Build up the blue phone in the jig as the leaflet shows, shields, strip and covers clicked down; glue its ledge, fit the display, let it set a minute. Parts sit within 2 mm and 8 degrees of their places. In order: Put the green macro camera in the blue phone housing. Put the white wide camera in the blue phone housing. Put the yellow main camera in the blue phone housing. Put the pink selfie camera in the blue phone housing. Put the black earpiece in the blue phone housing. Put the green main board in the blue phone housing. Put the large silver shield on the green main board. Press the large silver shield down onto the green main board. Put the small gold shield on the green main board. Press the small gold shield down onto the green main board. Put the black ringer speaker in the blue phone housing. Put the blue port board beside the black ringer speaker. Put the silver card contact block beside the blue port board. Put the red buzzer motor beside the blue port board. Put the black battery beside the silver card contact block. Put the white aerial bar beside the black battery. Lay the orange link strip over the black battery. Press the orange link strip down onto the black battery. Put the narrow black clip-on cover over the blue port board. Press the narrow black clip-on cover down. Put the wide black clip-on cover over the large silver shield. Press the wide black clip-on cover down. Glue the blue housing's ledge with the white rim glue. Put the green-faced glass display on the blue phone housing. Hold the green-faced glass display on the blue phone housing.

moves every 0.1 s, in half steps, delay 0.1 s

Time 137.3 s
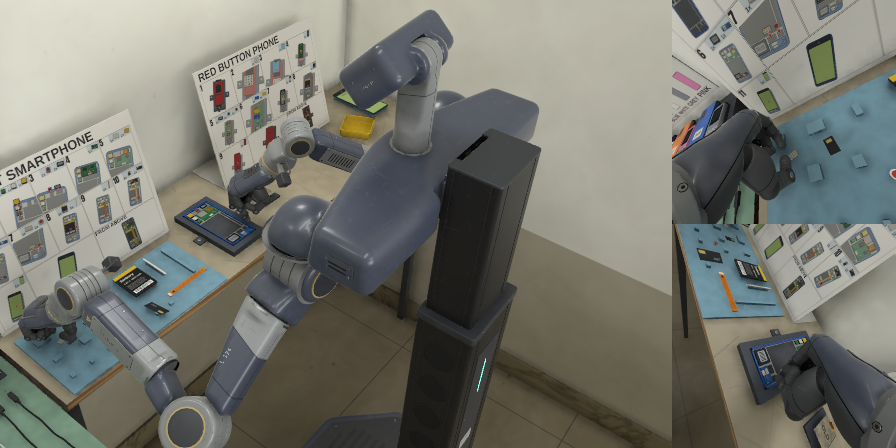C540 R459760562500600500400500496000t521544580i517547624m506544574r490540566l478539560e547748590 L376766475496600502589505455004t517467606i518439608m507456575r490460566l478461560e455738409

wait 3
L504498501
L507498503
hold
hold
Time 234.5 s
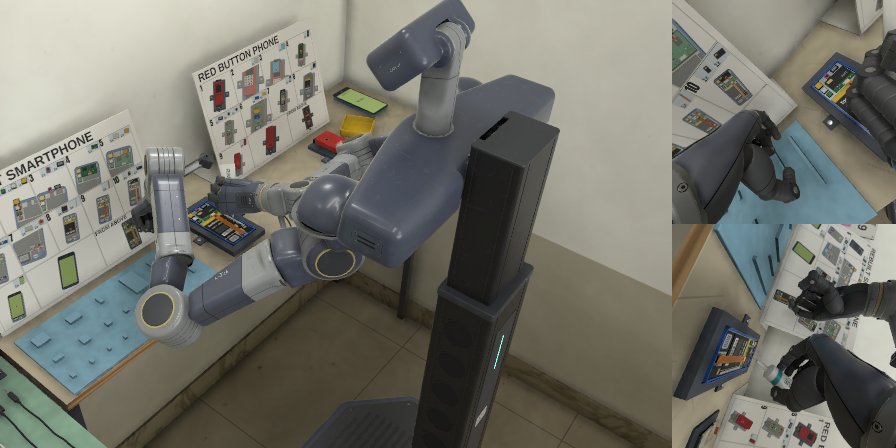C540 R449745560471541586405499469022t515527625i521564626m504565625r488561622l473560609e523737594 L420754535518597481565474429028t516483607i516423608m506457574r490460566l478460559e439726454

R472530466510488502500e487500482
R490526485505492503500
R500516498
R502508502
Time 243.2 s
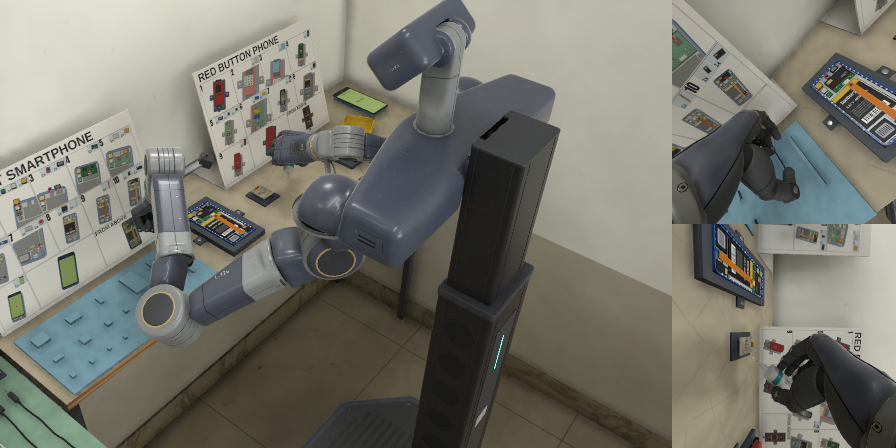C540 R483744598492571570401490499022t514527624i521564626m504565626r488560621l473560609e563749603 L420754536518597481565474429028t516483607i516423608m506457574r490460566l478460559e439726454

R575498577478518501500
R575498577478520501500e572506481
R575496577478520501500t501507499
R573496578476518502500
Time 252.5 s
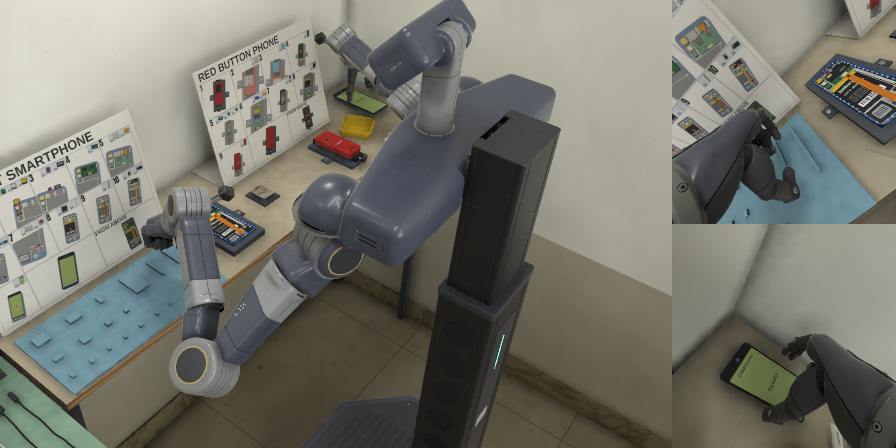C540 R528760710501600501564499577085t515497624i523597625m506597625r490541566l479539560e554717622 L424757528500600500567500426028t516483607i516423608m506457574r490460566l478460559e454739438

R506520497
R504520497
R502518498
R500512498
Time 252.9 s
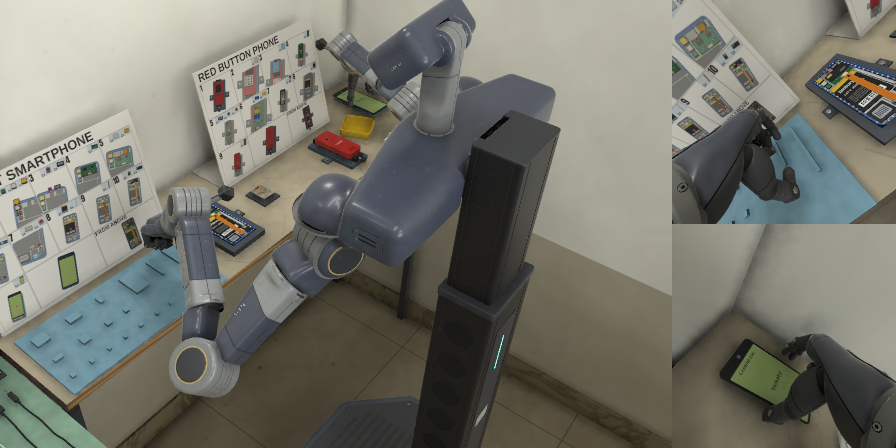C540 R529765710501600501564498577085t515497624i523597625m506597625r490541566l479539560e554719622 L424757528500600500567500426028t516483607i516423608m506457574r490460566l478460559e454739438

R499506496
R501500496
hold
Rt500504500i500494500m500496500
R502498498t500505500m500495500
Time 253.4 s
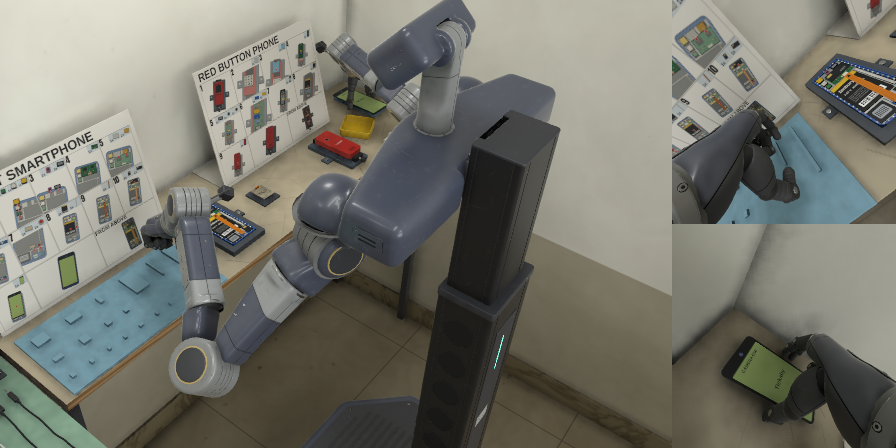C540 R529766710501600501564498577085t515497624i523597625m506597625r490541566l479539560e554720621 L424757528500600500567500426028t516483607i516423608m506457574r490460566l478460559e454739438

Ri500494500m500495500
Rt500504500i500494500m500495500
Rt500504500i500494500m500495500
Rt500504500i500494500m500495500
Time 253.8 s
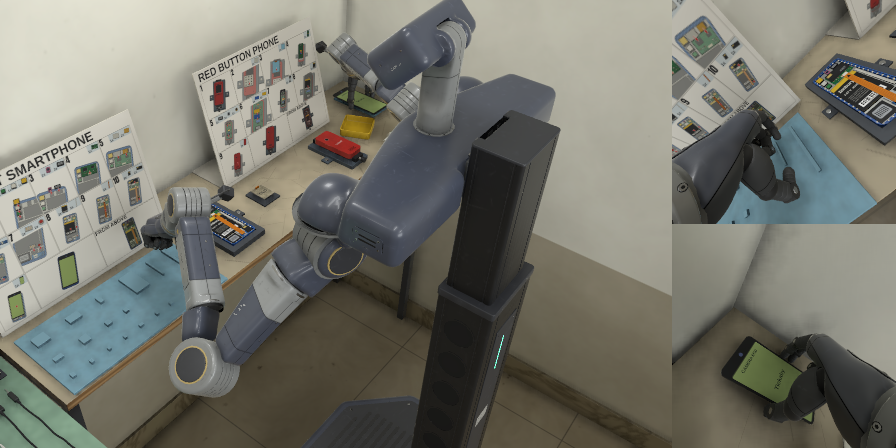C540 R529766710501600501564498577073t515502625i523589625m506591625r490541566l479539560e554720621 L424757528500600500567500426028t516483607i516423608m506457574r490460566l478460559e454739438

Rt500499500i500499500m500495500
Rm500499500
Rt500505501i500497501m500499500r500500499
Rt500511500i500495500m500498499r500500497l501500497
Rt500510500i500496500m500498500
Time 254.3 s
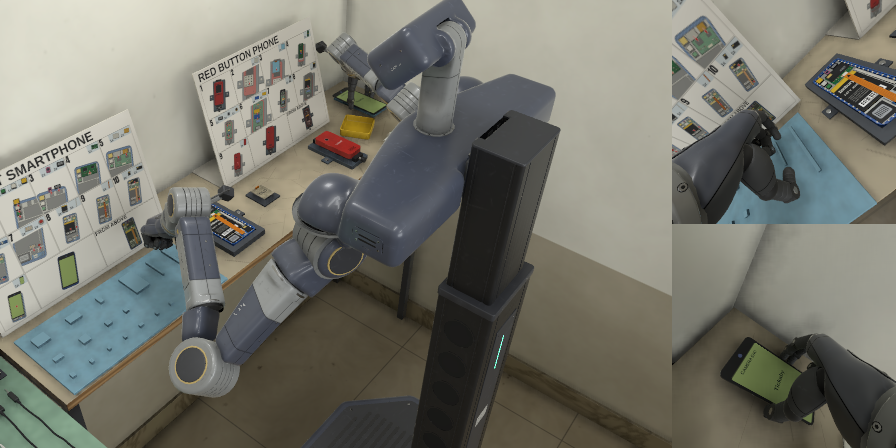C540 R529766710501600501564498577070t515502624i523587625m506587625r490541566l479539560e554720621 L424757528500600500567500426028t516483607i516423608m506457574r490460566l478460559e454739438

R502494498i500496500r500500497
R502490498t501507500i500495500m500497500r500500497l500500497
R502482498
R502476498r500500497
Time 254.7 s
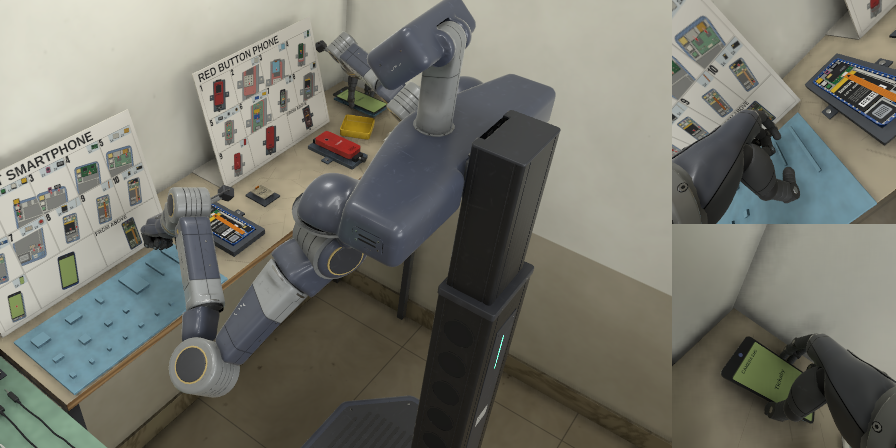C540 R529765710501600501564498577068t515504624i524587625m506588625r490541562l479539556e554720621 L424757528500600500567500426028t516483607i516423608m506457574r490460566l478460559e454739438

R502468498r500500497l500501498
R501466496
R501476496
Rr499501499l500501499
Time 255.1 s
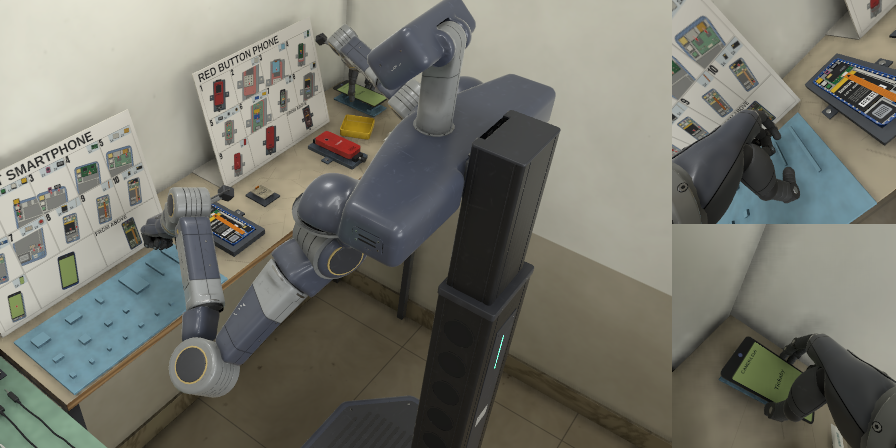C540 R529759710501600501564498577068t515504624i524587625m506587625r490540559l479540553e555718622 L424757528500600500567500426028t516483607i516423608m506457574r490460566l478460559e454739438

hold
hold
R497482478e516504501
R495468456e530520497
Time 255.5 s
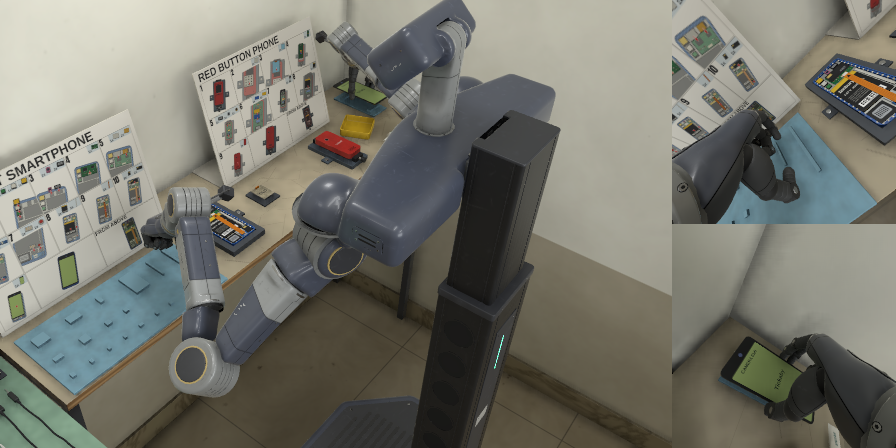C540 R528757709501600501564498577068t515504624i524587625m506587625r490541558l478541553e557718622 L424757528500600500567500426028t516483607i516423608m506457574r490460566l478460559e454739438

R493472428
R489484405500500502500i499495500r500501499
R487492393
R485496389500500500500
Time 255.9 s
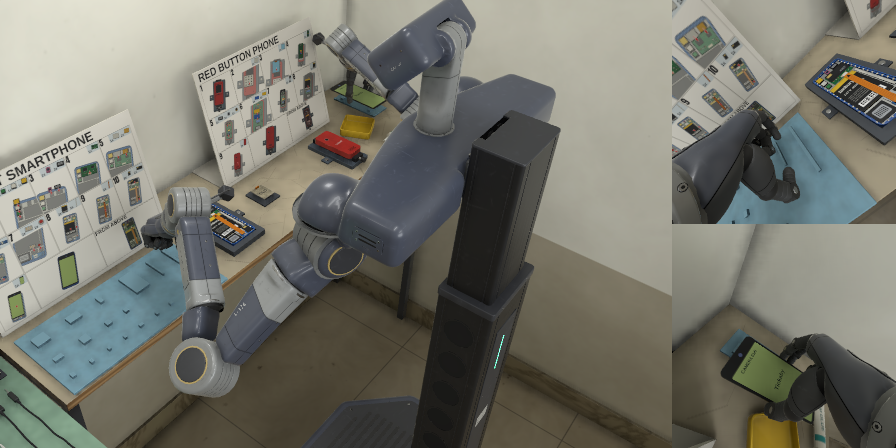C540 R526753693500600503563498577068t515504624i524587625m506587625r490542558l478541552e563726620 L424757528500600500567500426028t516483607i516423608m506457574r490460566l478460559e454739438

R481498390500500500500e514546474
R478500396e509534478
R482500424500500500500e514506496
R478494451500498502500e533456527
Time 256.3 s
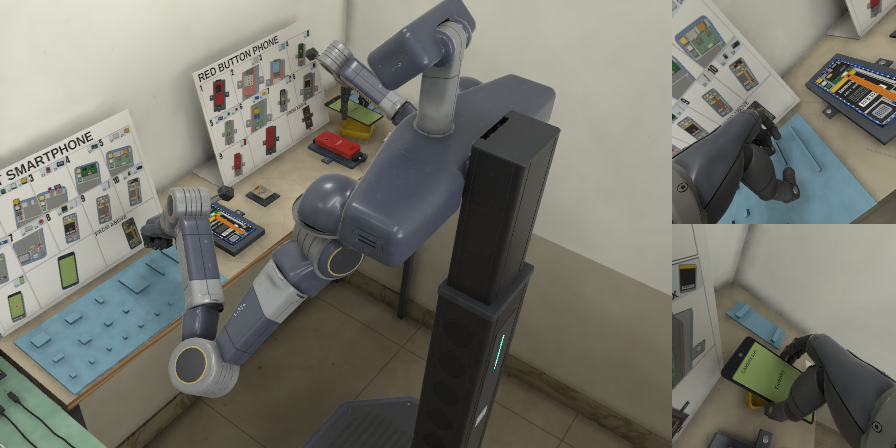C540 R522753670500600504563497577068t515504624i523587625m506587625r490542557l478541552e568737614 L424757527500600500567500426028t516483607i516423608m506457574r490460566l478460559e454739438

R484496464e550414549
R494502464498502498500e536426537
R494502464e515452520
R483498458498500500500e505454517
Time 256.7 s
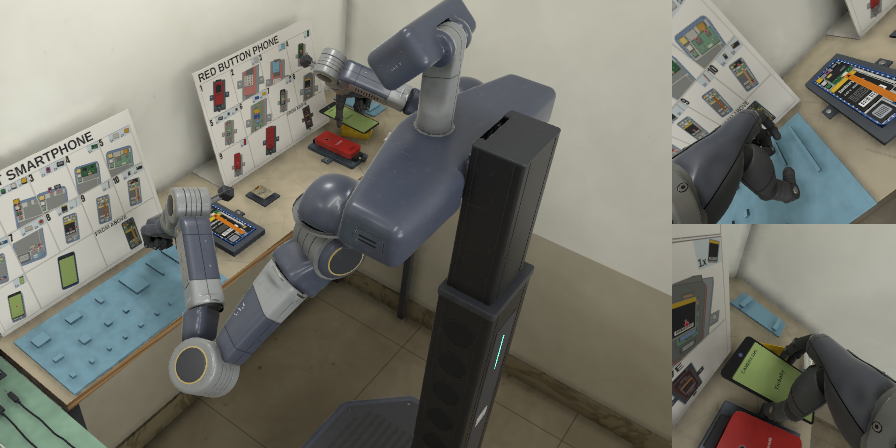C540 R519753663500600504563497577068t515504624i523587625m506587625r490542557l478541552e575725621 L424757528500600500567500426028t516483607i516423608m506457574r490460566l478460559e454739438

R466498438e490434524
R451498419500500502500e469420525
R441498410e448420520
R436498411e429432511
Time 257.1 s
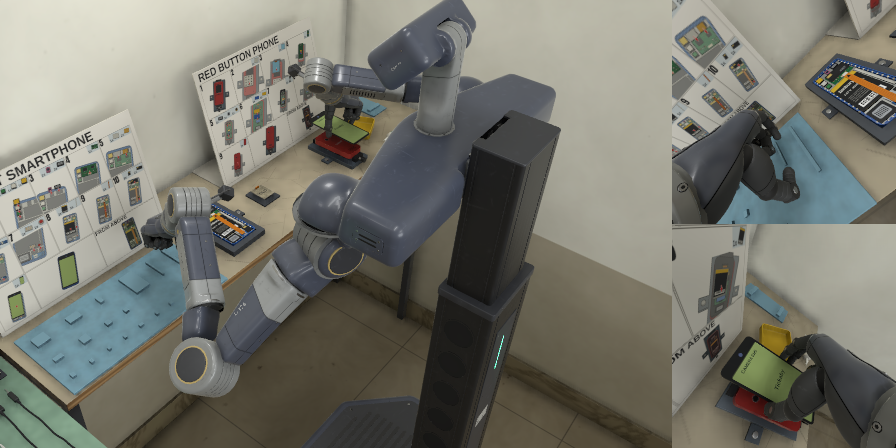C540 R511753649499600505563497577068t515504624i523587625m506587625r490542557l478541552e573712625 L424757528500600500568500426028t516483607i516423608m506457574r490460566l478460559e454739438

R432498413500498502500e421448502
R430498416e412452493
R432498415e409452486
R432496415e405448476 Le500500502
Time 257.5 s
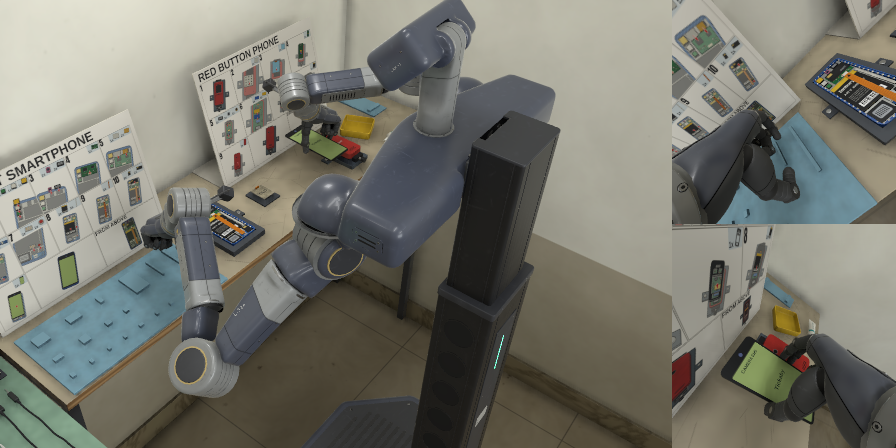C540 R496753631499600506563496578068t515504624i523587625m506587625r490542557l478541552e556699626 L424757527500600500568500426028t516483607i516423608m506457574r490460566l478460559e454740438

R432498415500500502500e404448466
R432498415e402448455
R434498415e407450446
R435498417500500502500e409454435
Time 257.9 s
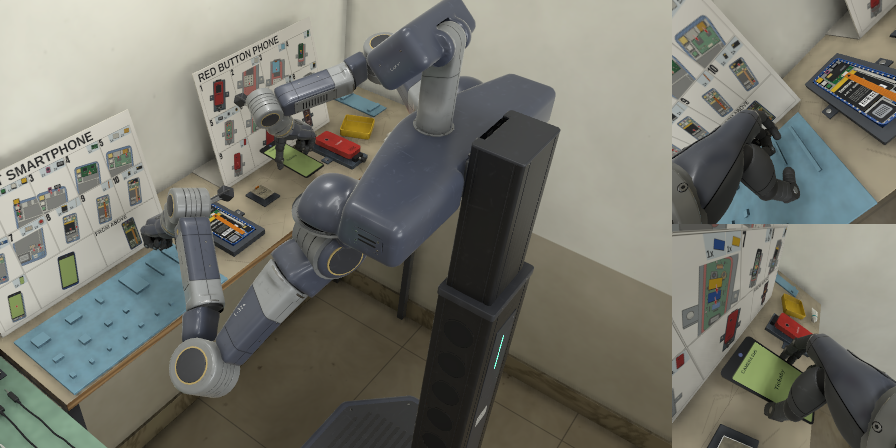C540 R481753612498600506563496578068t515504624i523587625m506587625r490542557l478541552e535687619 L424757527500600500568500426028t516483607i516423608m506457574r490460566l478460559e454740438

R435498417e414456426
R435498417500498502500e418462418
R435498417e426480416
R435498417500500502500e433508419
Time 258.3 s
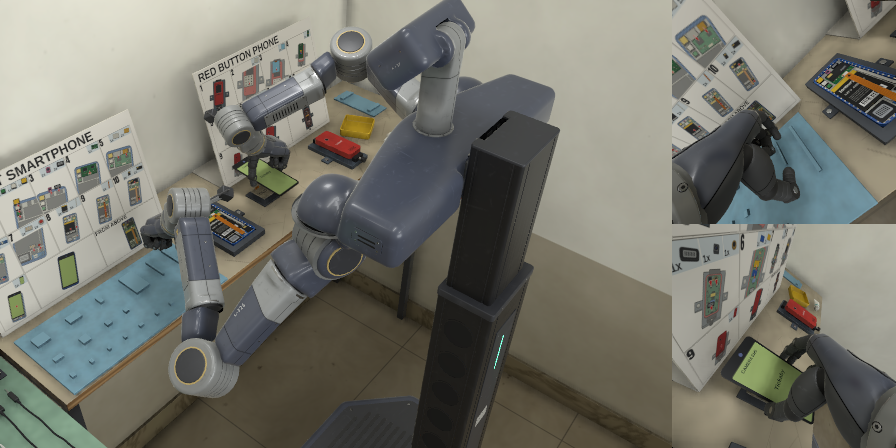C540 R466753594497600507562496578068t515504624i523587625m506587625r490542557l478541552e517678603 L424757527500600500568500426028t516483607i516423608m506457574r490460566l478460559e454740438

R435498417502500502500e439526418 Le496494499
R435502419e442534414
R437510421e449538409
R444518426500498502500e457538405
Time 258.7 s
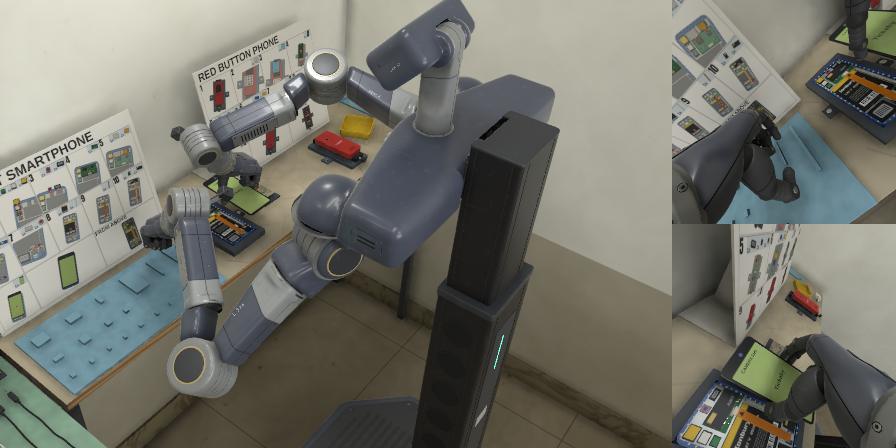C540 R451754576497600508563495578068t515504624i523587625m506587625r490542557l478541552e503681585 L423757527500600500568500426028t516483607i516423608m506457574r490460566l478460559e454739438

R459526446
R474530466
R490522487500500502500
R500512498
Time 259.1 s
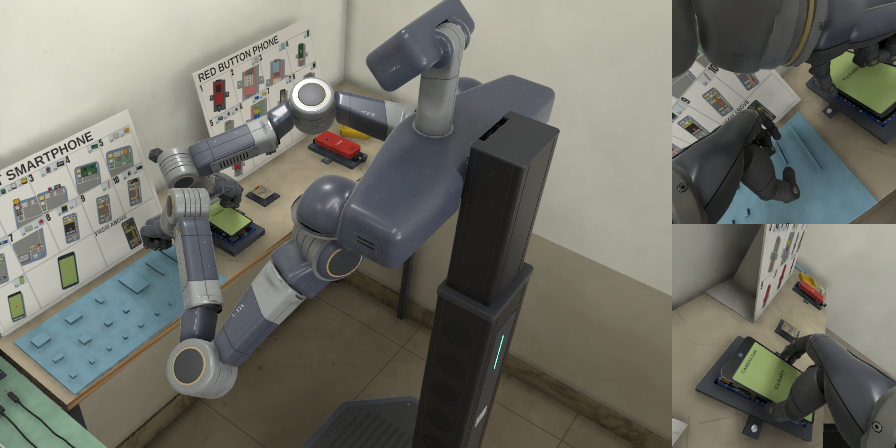C540 R442759565497600508562495578068t515504624i523587625m506587625r490542557l478541552e496689568 L423757527500600500568500426028t516483607i516423608m506457574r490460566l478460559e454739438

R502508502
R504506499
R504502499
hold
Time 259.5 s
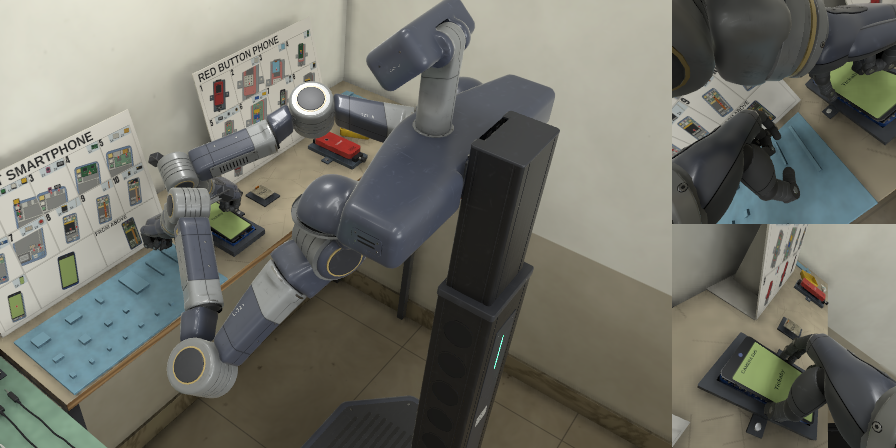C540 R442761565496600509562496578068t515504624i523587625m506587625r490542557l478541552e496691567 L424757527500600500567500426028t516483607i516423608m506457574r490460566l478460559e454739438

hold
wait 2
R505498503
hold
hold
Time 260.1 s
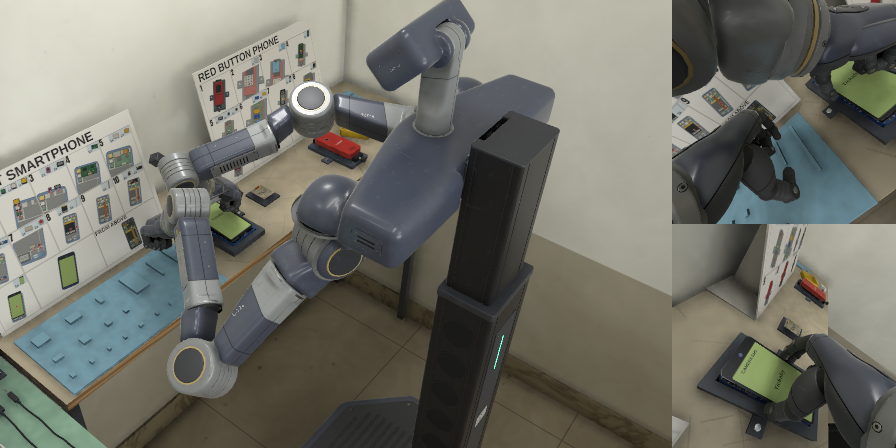C540 R442761566496600509562496578068t515504624i523587625m506587625r490542557l478541552e496691567 L424757527500600500567500426028t516483607i516423608m506457574r490460566l478460559e454739438

R504498501
R508500501502500500500
R510502500
R508504501
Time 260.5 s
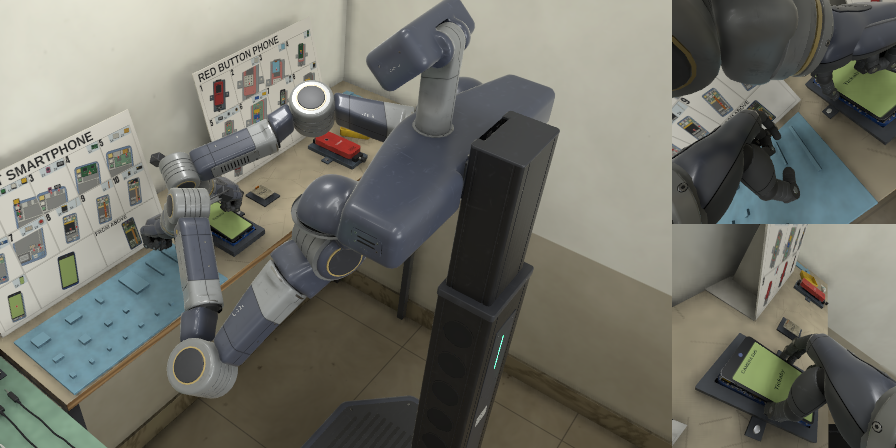C540 R443762566496599510562495578068t515504624i523587625m506587625r490542557l478541552e496691568 L424757527500600500567500426028t516483607i516423608m506457574r490460566l478460559e454739438

R504504501
Rt499507500
hold
R503500495
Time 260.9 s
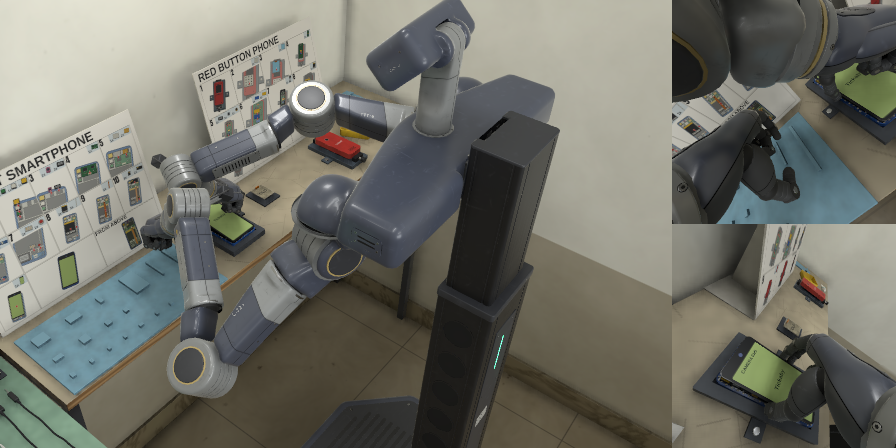C540 R443762566496599510562495578068t515504624i523587625m506587625r490542557l478541552e496692568 L424757527500600500567500426028t516483607i516423608m506457574r490460566l478460559e454739438

R505500493500498502500
R505500495498498502500
R504500499496500503500t501508501i500496500
R502500502496500503500
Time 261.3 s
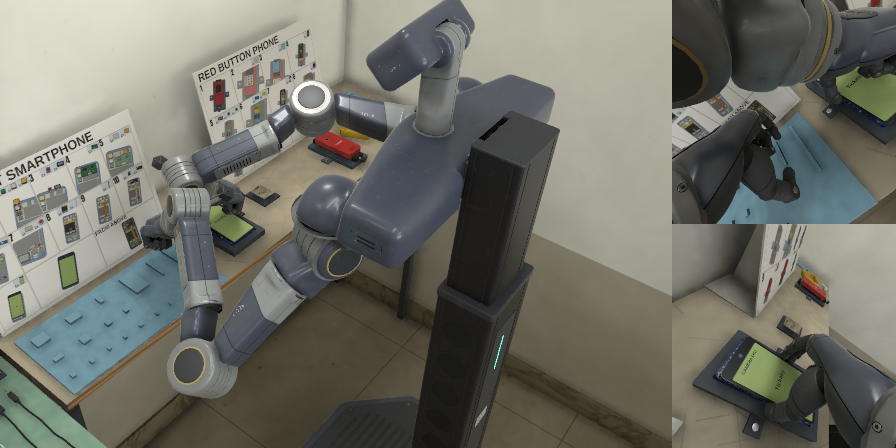C540 R443763565495599509562496579068t514504624i523586625m506587625r490542557l478541552e496691569 L424757527500600500568500426028t516483607i516423608m506457574r490460566l478460559e454739438

R502500502
hold
hold
R504496499
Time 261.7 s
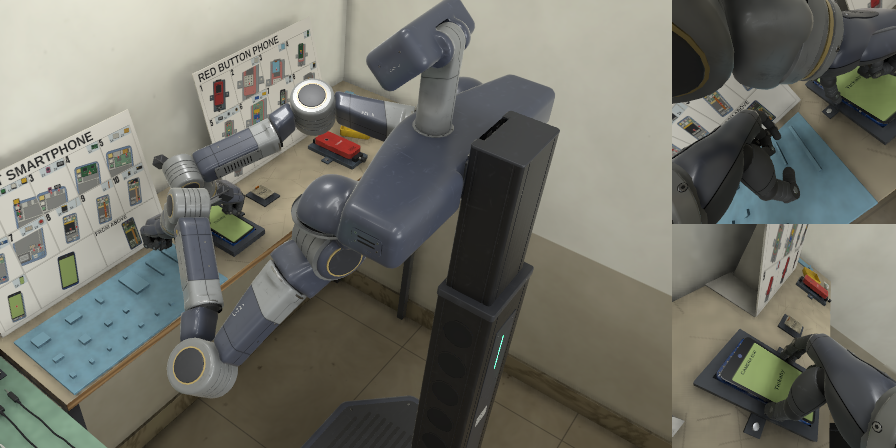C540 R443763565494600508561497579068t514504625i524587625m506587625r490542557l478541552e496691570 L424757527500600500567500426028t516483607i516423608m506457574r490460566l478460559e454739438

R504494501
R503494506502502500500
R501494508504504501500
hold
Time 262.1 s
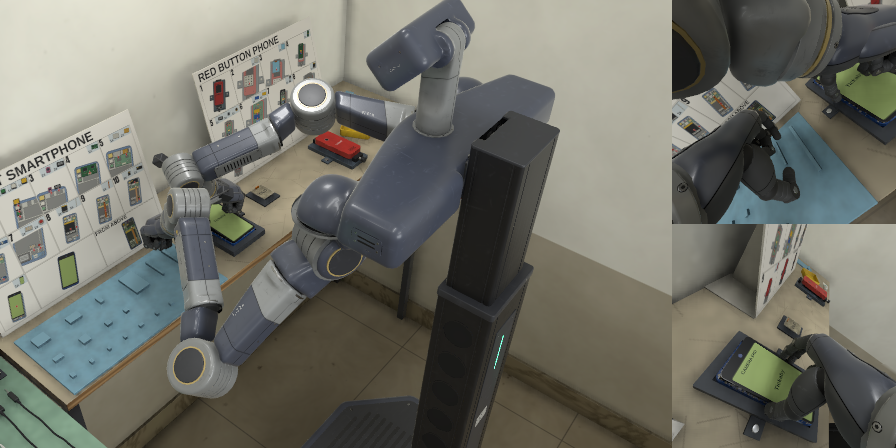C540 R443762566495599509562497578068t514504625i524587625m506587625r490542557l478541552e496691570 L424757527500600500567500426028t516483607i516423608m506457574r490460566l478460559e454739438

Rt502508500
hold
hold
R502500502
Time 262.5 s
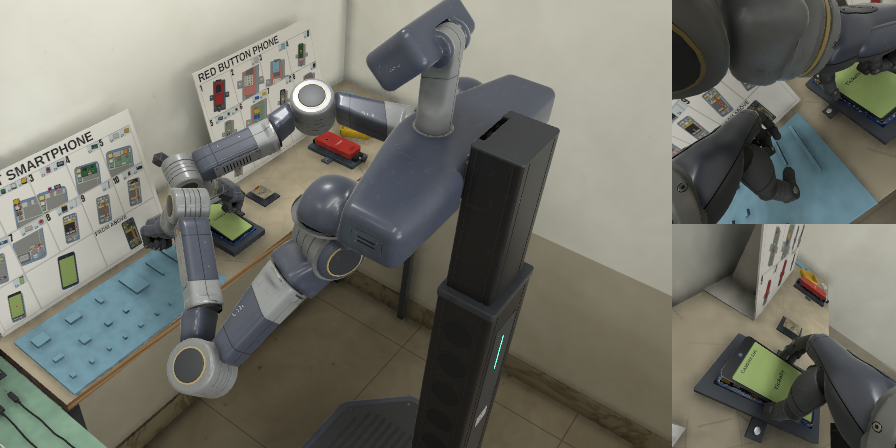C540 R443762566494599510563496578068t516504625i524587625m506587625r490542557l478541552e496691569 L424757527500600500567500426028t516483607i516423608m506457574r490460566l478460559e454739438

R502502502498500500500
R502504500
hold
R504500497
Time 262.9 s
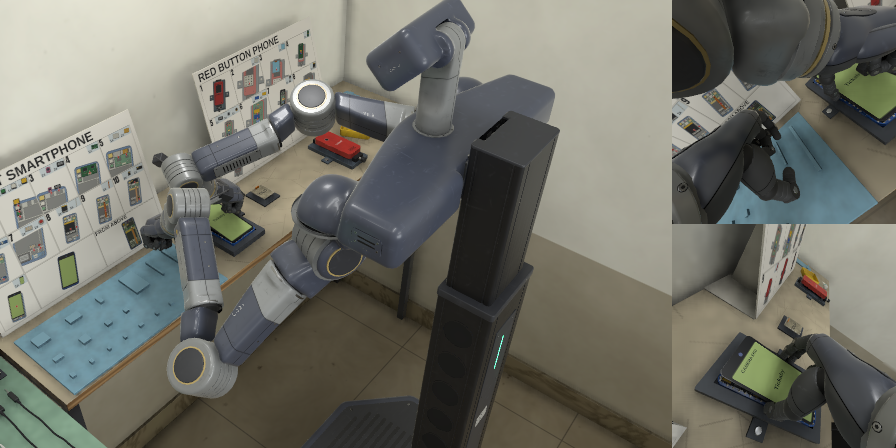C540 R443763566494599509563497578068t516504625i524587625m506587625r490542557l478541552e496691570 L424757527500600500567500426028t516483607i516423608m506457574r490460566l478460559e454739438

R505498495498500500500
R505500495t499507500i500495500
R504500499496500501500
hold
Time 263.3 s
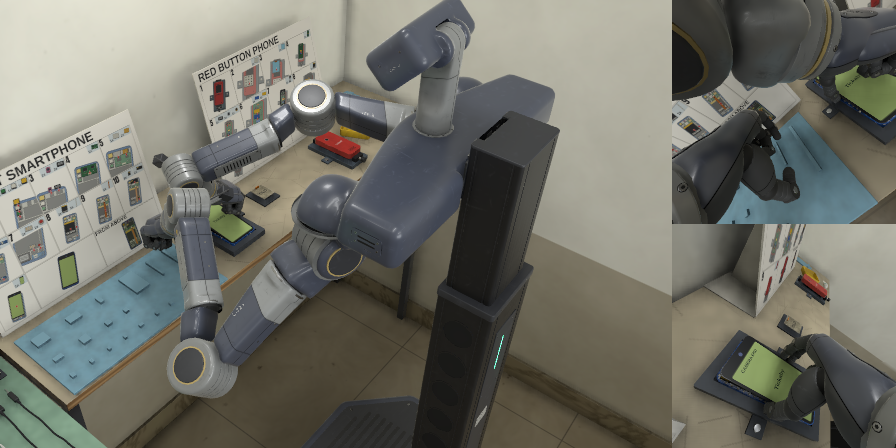C540 R443763565494600508563498578068t516504625i524587625m506587625r490542557l478541552e496692570 L424757527500600500567500426028t516483607i516423608m506457574r490460566l478460559e454739438

hold
hold
R504500499498498500500
R502502500496498499500
hold
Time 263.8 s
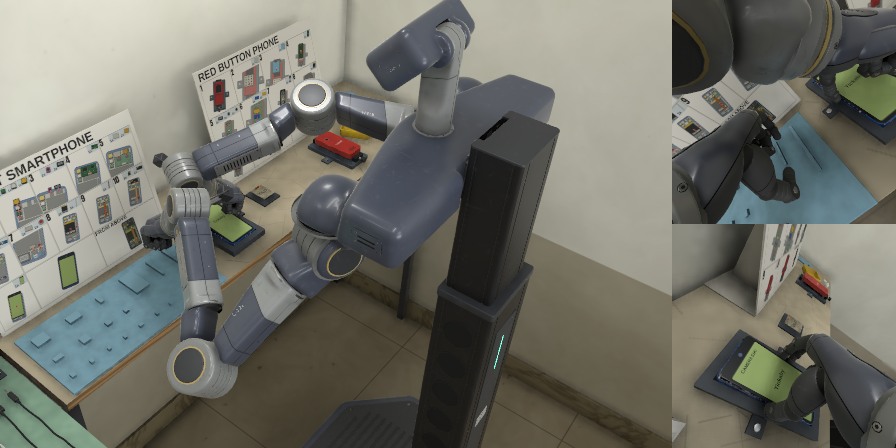C540 R443763565494600506562499578068t515504624i524587625m506587625r490542557l478541552e497691571 L423757527500600500567500426028t516483607i516423608m506457574r490460566l478460559e454739438

R504500499
hold
R504500499t501506500i499497500m500498500
Rt500502500i500499500m500499500
Rt500499500i500501500m500501500
Rt500498500i500502500m500502500
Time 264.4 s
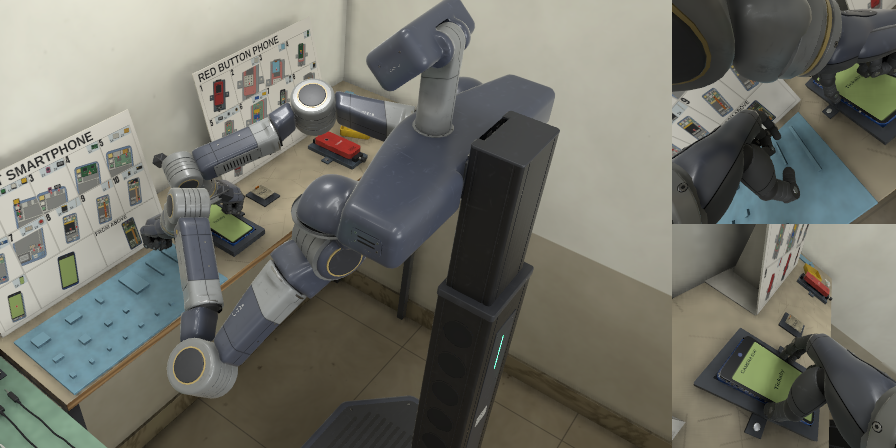C540 R443764565495600505562499578069t515503624i524587625m507588625r490542557l478541552e497692571 L424757527500600500567500426028t516483607i516423608m506457574r490460566l478460559e454739438

Rt500497500i500503500m500504500
Rt500496500i500504500m500504500
Rt500498500m500504500
Rm500503500
R502498502
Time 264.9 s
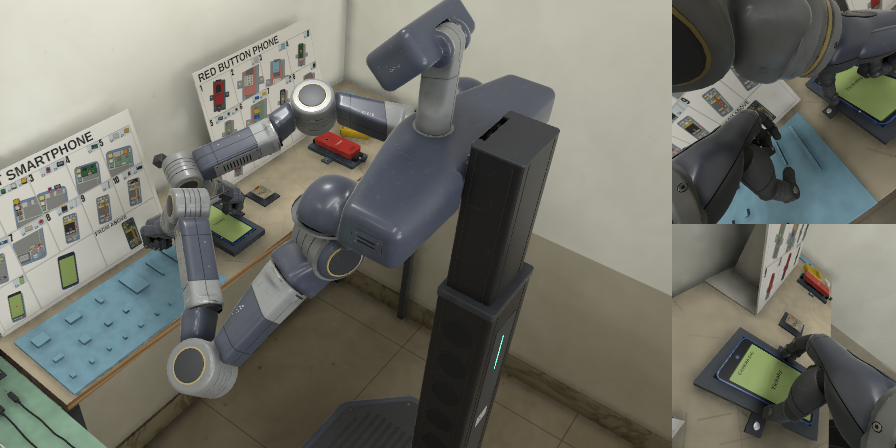C540 R443764565495600505562499578078t515499624i524592625m507592625r490542557l478541552e497692571 L424757527500600500568500426028t516483607i516423608m506457574r490460566l478460559e454739438

R502492502m500502500
R504482501
R504476499i500502500r500500502l500500502
R504474499r500497504l500500503e497482494
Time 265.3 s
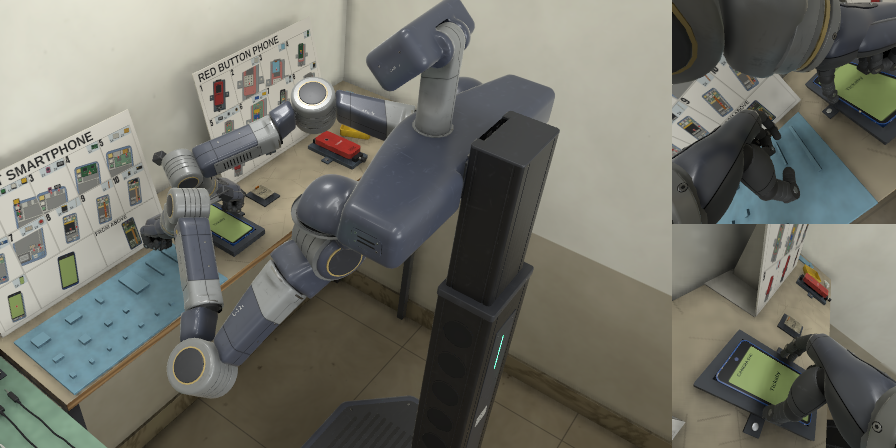C540 R443761565495600505562499578078t515500624i524592625m507594625r490542557l478541552e497691571 L423757527500600500567500426028t516483607i516423608m506457574r490460566l478460559e454739438

R502482500i500501500m500499500r500498506l500499503e497488492
Rl500500503
Rt500501500r500501503
R504500501r500500502l500500502
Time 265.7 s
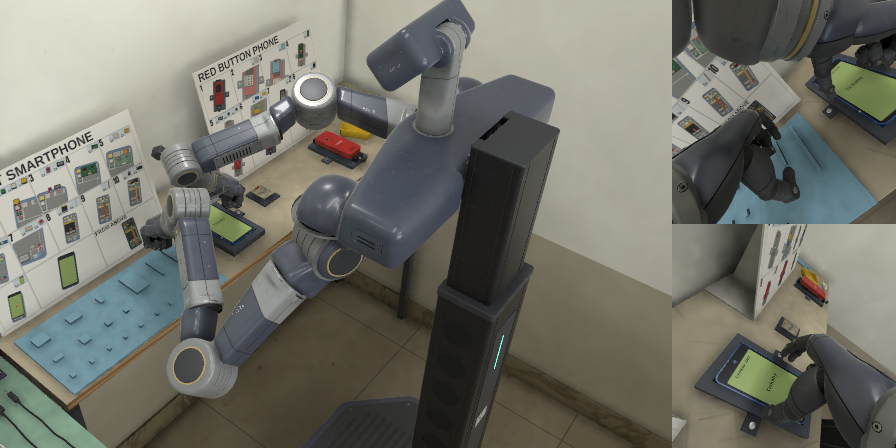C540 R443759565495600505562499578079t515500624i524593625m507593625r490540563l478541557e497688571 L424757527500600500567500426028t516483607i516423608m506457574r490460566l478460559e454739438

Rr500500502
Rr500500502
R502498500500500498500t500505500i500495500m500495500l501499502
R496502501495500495500t500513500i500487500m500488500
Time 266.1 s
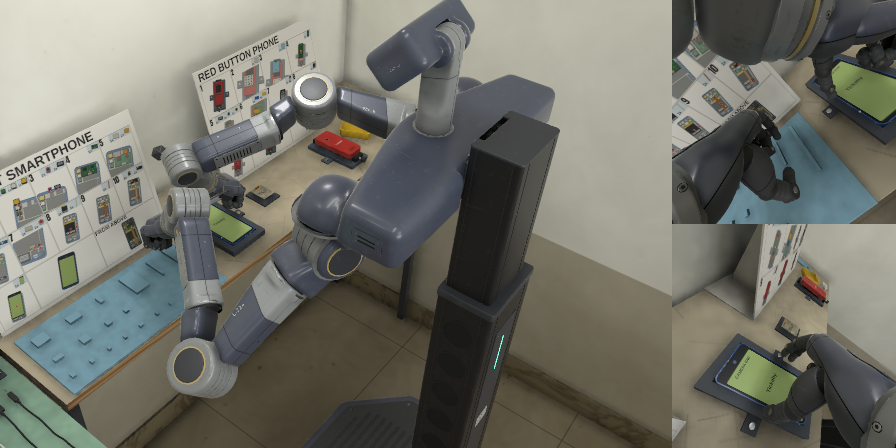C540 R443759565495600505562500578078t515501624i524593625m507593625r490540565l478540558e497688571 L424757527500600500567500426028t516483607i516423608m506457574r490460566l478460559e454739438

R492506503491500491500i500487500m500488500
R496506503493500493500t500511500i500489500m500489500
R502506502t500504500i500498500m500498500
R504504501t500501500i500497500m500498500
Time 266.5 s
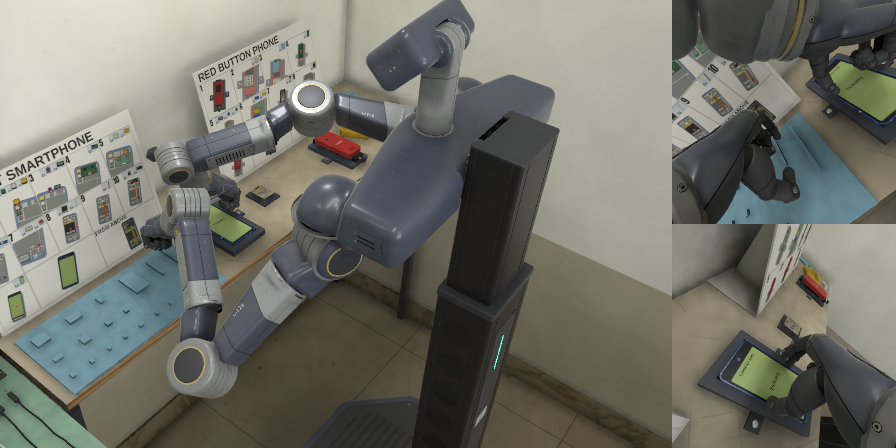C540 R442760565500600500562500578050t515514624i524579625m507579625r490540566l478539559e496691568 L423757527500600500568500426028t516483607i516423608m506457574r490460566l478460559e454739438

R504504501m500499500
R502506500t500504500i499496500m500496500r500500499l500500499
R502506500t500501500i500499500m500499500r501500500l501500500
R504506499t500506500i500497500m500498500r500500499l500500499
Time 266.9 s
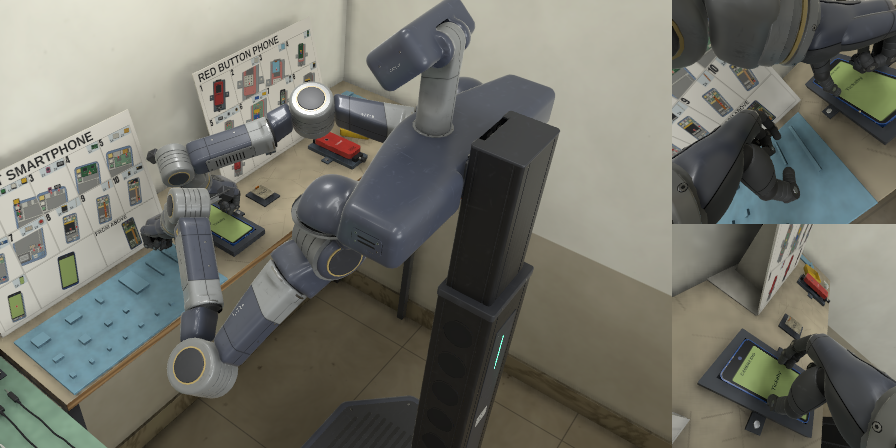C540 R442761565500600500562500578046t515516624i524576625m507577625r490540566l478539559e496692568 L424757527500600500567500426028t516483607i516423608m506457574r490460566l478460559e454739438

R504504501t499500500i500501500m500501500r500500501l500500501
R504504501
R504504501t500498500
R504504499t500499500
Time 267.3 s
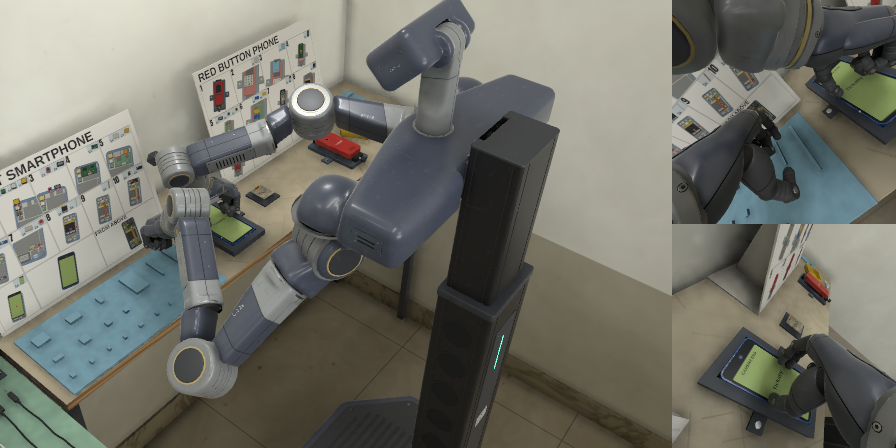C540 R442763565500600500562500578045t515517624i524577625m507578625r490540566l478539560e496693568 L424757527500600500567500426028t516483607i516423608m506457574r490460566l478460559e454739438

R502504500
hold
Rm499500500
hold
Rt501499500
hold
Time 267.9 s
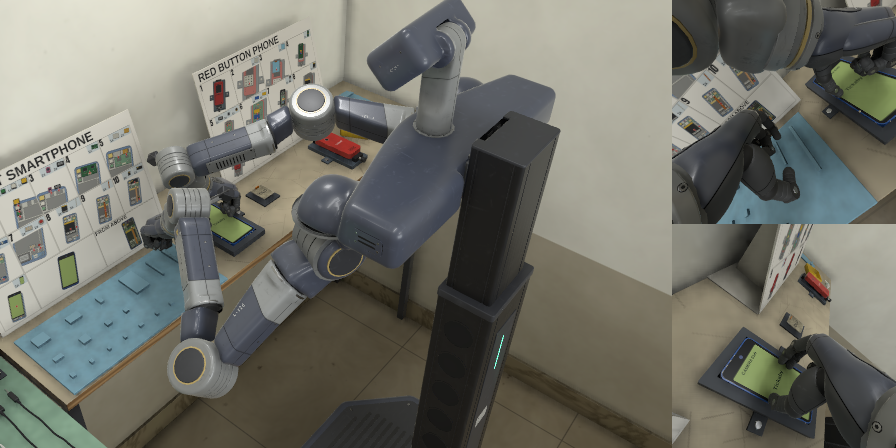C540 R442763565500600500562500578046t515517624i523577625m506577625r490540567l478539560e496693567 L424757527500600500567500426028t516483607i516423608m506457574r490460566l478460559e454739438

Rm500499501
Rt501498500
hold
R504502499 L502496500t499503502i499497502
R504494499 L503484493t499508510i499489515
R504484499500498500500t500495500i500505500m501505500 L504470485t499514516i499482517
R513474504500486500500t500488500i500513500m501514500 L505462479t497522514i500477511
R526470508500474500500t500480500i500518500m500521499 L507458479t499521506i501484502
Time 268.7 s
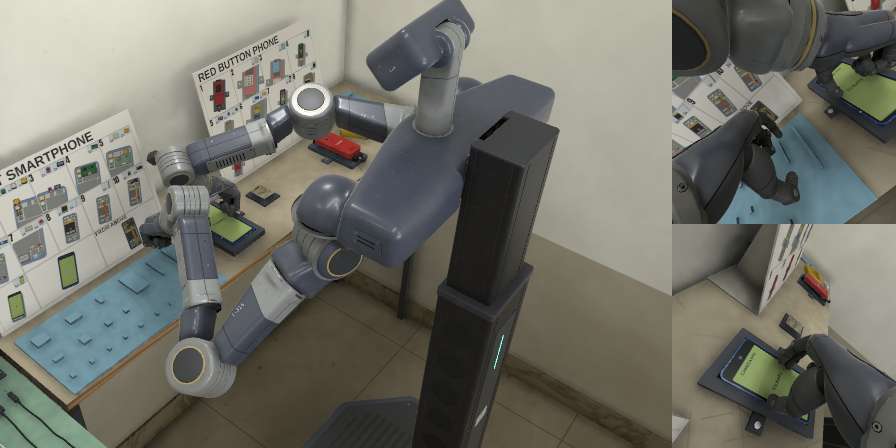C540 R442761565500600500562500579048t515515624i523578625m506578626r490540567l478539560e496692568 L424754526500600500568500426042t515491617i514411622m506457574r490460566l478460559e453738437

R534472511500468500500t500478499i500521500m500524500e523452555 L507456479t502514500i501491499
R536474513498466500500t500483499 L507458479t502506499
R536478513500464500500 L505462481
R539480514500464500500i500504499 L503468483
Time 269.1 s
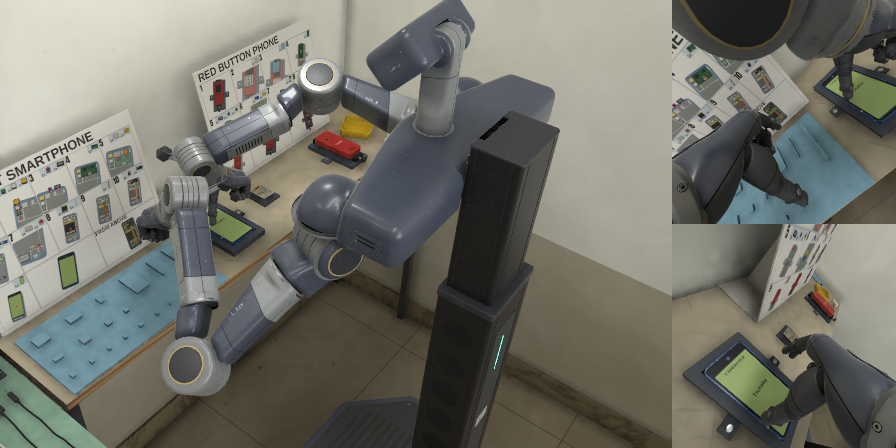C540 R449755568500600500539500592096t515489623i524603625m507605626r490540567l478539560e502680582 L424744520500600500568500426071t516512623i515394624m506457574r490460566l478460559e451733434

R541482514500466500500 L502480490
R541484514500466500500e533464541
R543486514500464500500e534464537
R543486516500464500500e538466539
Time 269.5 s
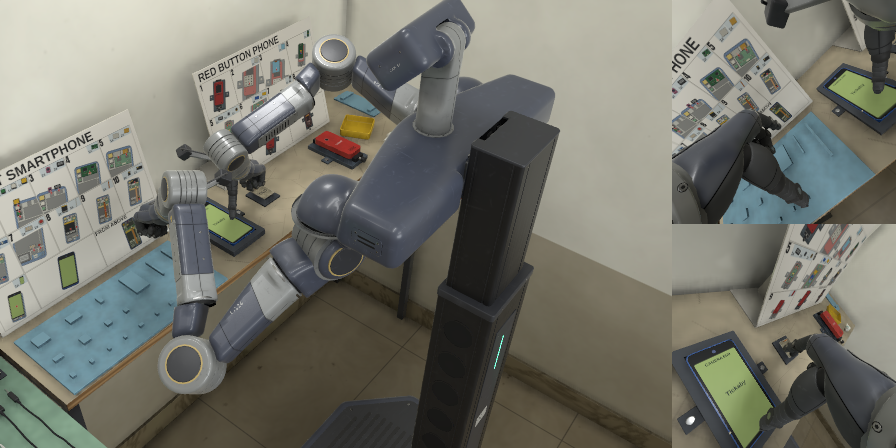C540 R456752570500600500517500599096t515488623i524605625m507606626r490540567l478539560e507675590 L425741519500600500567500426072t515512623i515394624m506457574r490460566l478460559e451732434

R543486514500466498500
R541484514500466498500
R541486516500466500500
R543486516500464500500e551484543
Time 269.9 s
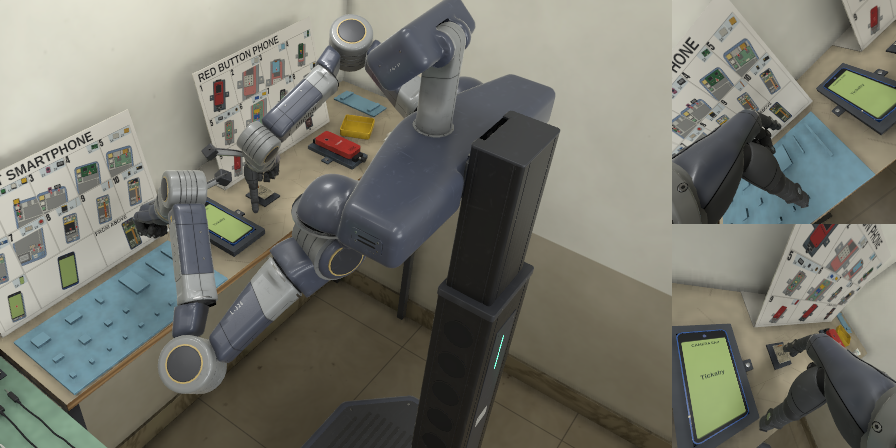C540 R465749573500600500490500600096t515488623i524605625m507606626r490540567l478539560e516668598 L425741519500600500567500426072t515512623i515394624m506457574r490460566l478460559e451732434

R543486514500464500500e554498548
R541486514500466500500e556508550 Le497492496
R541486514498466500500e561514551
R541486516500464500500e564518549
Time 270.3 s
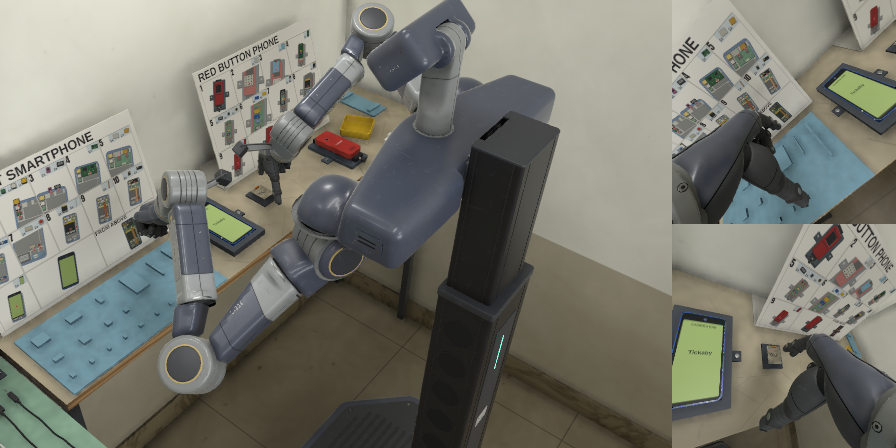C540 R473746577500600500464500593096t515488623i524605625m507606626r490540567l478539560e528666608 L425741519500600500567500426072t515512623i515394624m506457574r490460566l478460559e450731434

R543486516500464500500e572518548
R543486514500466500500e576524545
R543486514500466500500e579530540
R541486514500466500500e585534537
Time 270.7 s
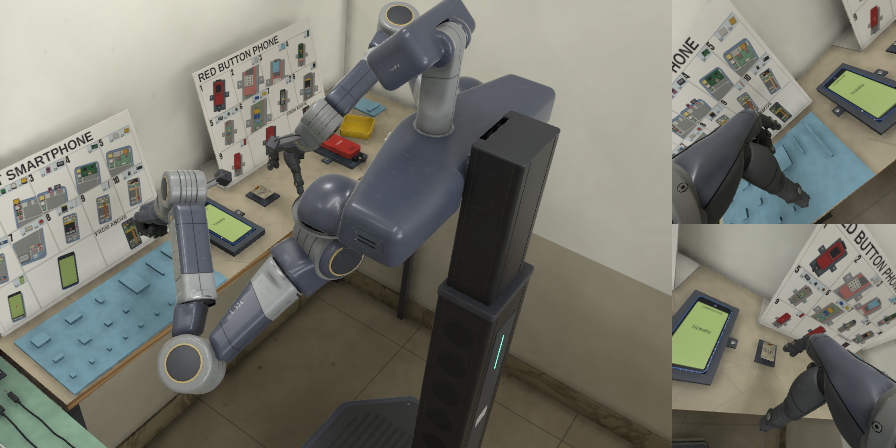C540 R482743580500600500440500580096t515488623i524605625m507606626r490540567l478539560e543670618 L425741519500600500567500426072t515512623i515394624m506457574r490460566l478460559e451731433

R538488512500466500500e586538531
R534490511500470500500e578540522
R521492507500482500500e548526511
hold
